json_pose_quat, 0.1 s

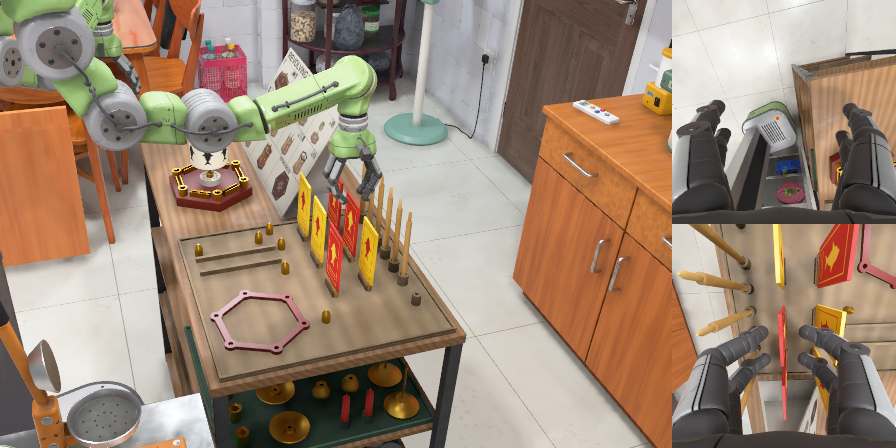R 616 -309 174, -3 -10 -99, -96 27 0, 33, tips 19 -25 147, 18 25 146, -18 24 147, -18 -25 147. L 373 467 169, 0 0 -100, 89 -46 0, 126, tips 18 74 147, 18 -74 147, -18 -74 147, -18 74 147. Base. Camera -231 -1422 1028, 49 67 -56, 82 -56 4
{"right": {"position": [0.616, -0.309, 0.174], "rotation": [0.041, 0.602, -0.797, 0.032], "gripper": 0.033, "thumb": [0.019, -0.025, 0.147], "index": [0.018, 0.025, 0.146], "middle": [-0.018, 0.024, 0.147], "ring": [-0.018, -0.025, 0.147]}, "left": {"position": [0.373, 0.467, 0.169], "rotation": [0.001, 0.854, 0.520, -0.002], "gripper": 0.126, "thumb": [0.018, 0.074, 0.147], "index": [0.018, -0.074, 0.147], "middle": [-0.018, -0.074, 0.147], "ring": [-0.018, 0.074, 0.147]}, "base": [0.000, 0.000, 0.000]}

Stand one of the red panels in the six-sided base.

{"right": {"position": [0.619, -0.309, 0.160], "rotation": [0.042, 0.605, -0.794, 0.032], "gripper": 0.024, "thumb": [0.019, -0.019, 0.147], "index": [0.018, 0.021, 0.146], "middle": [-0.018, 0.020, 0.147], "ring": [-0.018, -0.019, 0.147]}}
